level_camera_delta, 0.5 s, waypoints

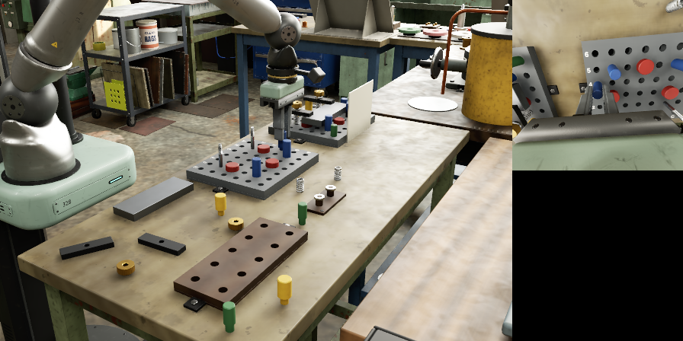R 51 423 1165, 0 100 0, -55 0 -84, 17. Base. Camera 483, -1 40 91, 100 2 0

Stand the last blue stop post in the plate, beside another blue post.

R500507500500500500517 B500500500
